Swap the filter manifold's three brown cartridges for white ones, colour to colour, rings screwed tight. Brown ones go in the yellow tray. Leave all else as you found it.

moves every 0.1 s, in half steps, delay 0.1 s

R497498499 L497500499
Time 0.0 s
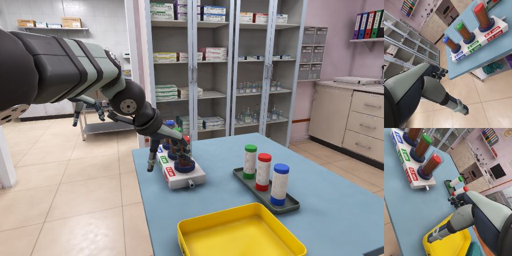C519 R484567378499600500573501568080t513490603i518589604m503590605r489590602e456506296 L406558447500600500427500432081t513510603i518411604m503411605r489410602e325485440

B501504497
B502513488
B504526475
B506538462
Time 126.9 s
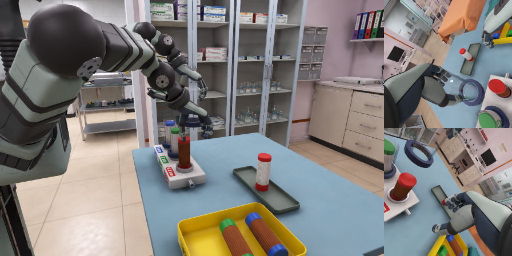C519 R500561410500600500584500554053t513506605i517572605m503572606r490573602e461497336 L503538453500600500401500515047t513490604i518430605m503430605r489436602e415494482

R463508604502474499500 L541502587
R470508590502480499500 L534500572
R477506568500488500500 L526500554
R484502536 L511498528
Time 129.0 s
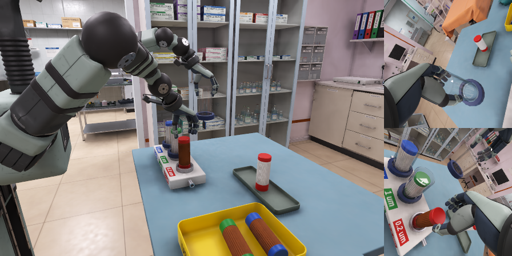C519 R493570434500600500573500568048t513508605i517569605m503569606r490570602e466498353 L513538472500600500401500515047t513490604i518430605m503430605r489436602e420499481

R497534499t500503500i500497500
R497520499t500512498i500493499m500496499
Rt499500500i500499500m500499500
Rt500498500i500502500
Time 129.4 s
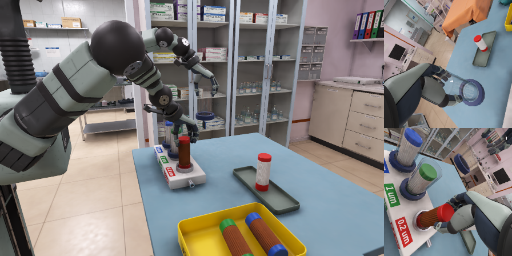C519 R493576434500600500573500568037t513515604i517564605m503566605r490568602e468500354 L513538472500600500401500515048t512490604i518430605m504430605r489436602e420499481

Rt500498500i500501500m500499500r500498500
Rm500495500r500495500
Rt500501500r500492500
Rt500499500m500495500r500495500
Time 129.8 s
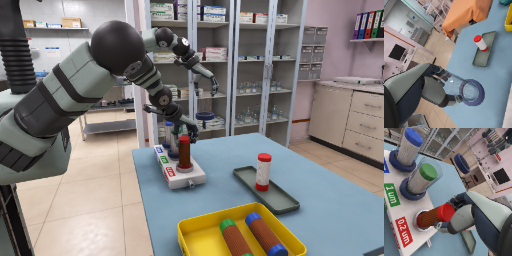C519 R493576434500600500573500569038t513513604i517565605m503563605r490565602e468500354 L513538472500600500401500515048t512490604i518430605m504430605r489436602e420499481

Rt500499500m500495500r500495500
Rt501510499i500495500m500498499
Rt501520497i500490499m500496499
Rt501517497i500492499
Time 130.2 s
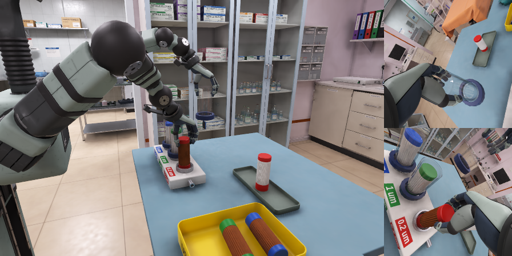C519 R493576434500600500573500568034t513515604i517563605m503561606r490559602e468500354 L513538472500600500401500515048t512490604i518430605m504430605r489436602e420499481

Ri500492499m500494498 Lt503471493m500511498
Rt500516496i500490498m501492497
hold
Rt500518496i499488498m501490498r500497500
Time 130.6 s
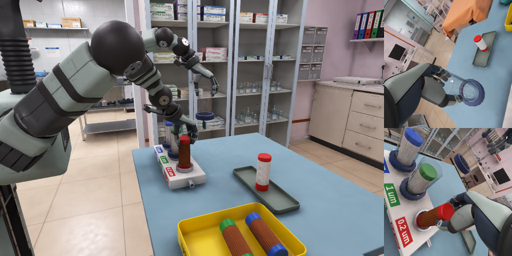C519 R493576434500600500573500568032t513517604i518563605m503561605r490559602e468500354 L513538472500600500401500515048t513490604i518430605m504430605r489436602e420499481

hold
R497494499
R497474499
R497452495
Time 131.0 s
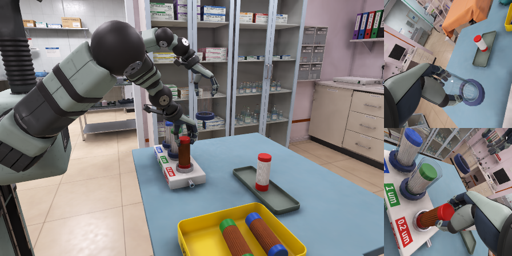C519 R493575434500600500573500569032t513517604i518562605m503561606r490556602e467499354 L513538472500600500401500515048t513490604i518430605m504430605r489436602e420499481

R501450471501504502500
R507462441504506505500t501521495m500491497e493504435
R514476414509510505500t502524493i500487497m500490496e495524405
R519488396512514506500t502526492i500485496m500489496
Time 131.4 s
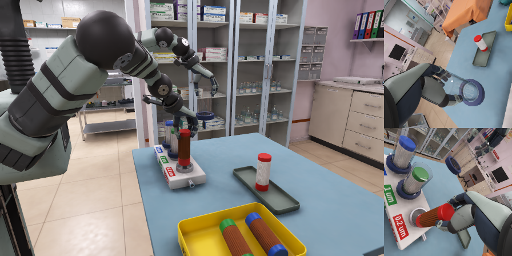C519 R494566426498600503575500566032t513517604i518562605m503561606r490556602e464499340 L512538472500600500401500515048t513490604i518430605m504430605r489436602e420498481

R521496386513516509500t502527491
R521498386515516508500
R517502388515518508500i499484496
R517504388516518510500
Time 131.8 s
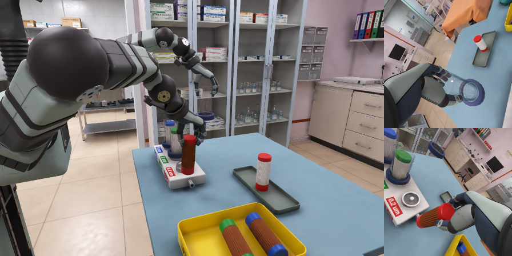C519 R499566402494599514582497557031t513518604i518562605m503561606r490556602e458510315 L513538472500600500401500515048t513490604i518430605m504430605r489436602e420499480

R517506388516518510500
R520506389516518510500
R518506389513518509500
R518506389513518509500 Lt503471493m500511498
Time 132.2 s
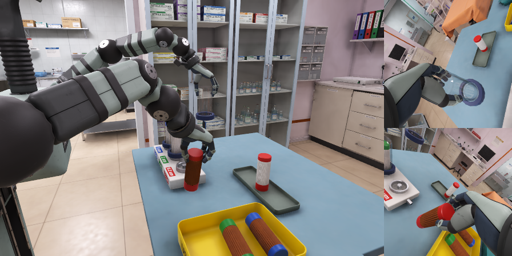C519 R503567378489596527589498545031t513518604i518562605m502561606r490556602e448530297 L513538472500600500401500515048t513490604i518430605m504430605r489436602e420499480

R517506390512516507500
R516506393512514507500
R514504409507510506500e475544485
R509502431504506503500e481518489
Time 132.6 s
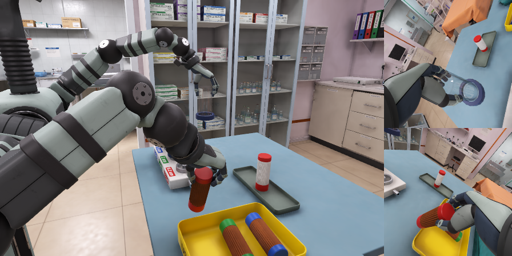C519 R507569356487592537594499535031t513518604i518562605m502561606r490556602e441546292 L513538472500600500401500515048t514490604i518430605m504430605r490436602e420499481

R503500463501504502500
R499498489
hold
hold
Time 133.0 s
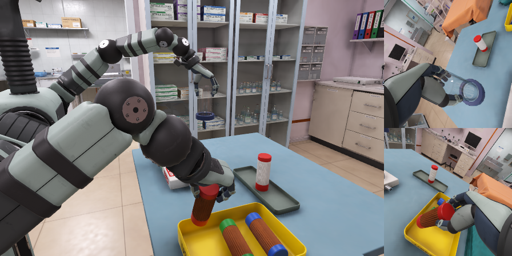C519 R508570349486591539594500533031t513518604i518562605m502561606r490556602e440547291 L513538472500600500401500515048t514490604i518430605m504430605r490436602e420499481

hold
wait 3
R497496504
hold
hold
